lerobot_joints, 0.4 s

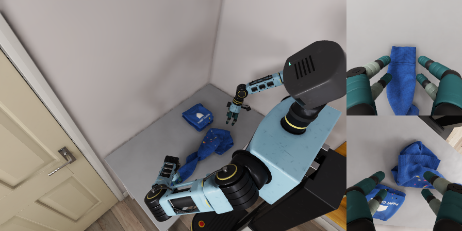R joints 57 75 -97 103 83 -50 -93, 365 -331 172, -2 20 -98, -49 85 18, 66, tips 19 -41 131, 19 41 131, -19 41 131, -19 -41 131. L joints 42 38 -93 82 -128 55 57, 378 194 46, 0 0 -100, 100 1 0, 46, tips 19 31 131, 19 -31 131, -19 -31 131, -19 31 131. Torso joints 940. Base. Camera 52 480 1146, 47 -44 -76, -70 -72 -2
{"right_j1.pos": 57.0, "right_j2.pos": 74.5, "right_j3.pos": -96.7, "right_j4.pos": 102.8, "right_j5.pos": 83.1, "right_j6.pos": -50.1, "right_j7.pos": -92.6, "right_grip.pos": 59, "right_thumb_x.pos": 18.8, "right_thumb_y.pos": -40.9, "right_thumb_z.pos": 131.4, "right_index_x.pos": 18.6, "right_index_y.pos": 40.9, "right_index_z.pos": 130.7, "right_middle_x.pos": -18.6, "right_middle_y.pos": 40.8, "right_middle_z.pos": 131.3, "right_ring_x.pos": -18.6, "right_ring_y.pos": -40.9, "right_ring_z.pos": 130.9, "left_j1.pos": 42.0, "left_j2.pos": 38.2, "left_j3.pos": -92.5, "left_j4.pos": 81.6, "left_j5.pos": -127.9, "left_j6.pos": 55.2, "left_j7.pos": 57.2, "left_grip.pos": 41, "left_thumb_x.pos": 18.6, "left_thumb_y.pos": 31.3, "left_thumb_z.pos": 130.9, "left_index_x.pos": 18.6, "left_index_y.pos": -31.0, "left_index_z.pos": 131.1, "left_middle_x.pos": -18.6, "left_middle_y.pos": -31.0, "left_middle_z.pos": 131.1, "left_ring_x.pos": -18.6, "left_ring_y.pos": 31.0, "left_ring_z.pos": 131.1, "t1.pos": 939.9, "forward.pos": 0.0, "left.pos": 0.0, "turn_left.pos": 0.0}

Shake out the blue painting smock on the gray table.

{"right_j1.pos": 61.3, "right_j2.pos": 75.5, "right_j3.pos": -95.7, "right_j4.pos": 108.4, "right_j5.pos": 73.5, "right_j6.pos": -60.1, "right_j7.pos": -97.8, "right_grip.pos": 59, "right_thumb_x.pos": 18.8, "right_thumb_y.pos": -41.3, "right_thumb_z.pos": 131.2, "right_index_x.pos": 18.6, "right_index_y.pos": 42.1, "right_index_z.pos": 130.6, "right_middle_x.pos": -18.6, "right_middle_y.pos": 41.0, "right_middle_z.pos": 130.9, "right_ring_x.pos": -18.6, "right_ring_y.pos": -41.0, "right_ring_z.pos": 130.9, "left_j1.pos": 40.8, "left_j2.pos": 35.8, "left_j3.pos": -92.7, "left_j4.pos": 77.3, "left_j5.pos": -128.2, "left_j6.pos": 53.1, "left_j7.pos": 56.3, "left_grip.pos": 42, "left_thumb_x.pos": 18.6, "left_thumb_y.pos": 31.5, "left_thumb_z.pos": 131.0, "left_index_x.pos": 18.6, "left_index_y.pos": -31.4, "left_index_z.pos": 131.1, "left_middle_x.pos": -18.6, "left_middle_y.pos": -31.4, "left_middle_z.pos": 131.2, "left_ring_x.pos": -18.6, "left_ring_y.pos": 31.4, "left_ring_z.pos": 131.2, "t1.pos": 939.9, "forward.pos": 0.0, "left.pos": 0.0, "turn_left.pos": 0.0}
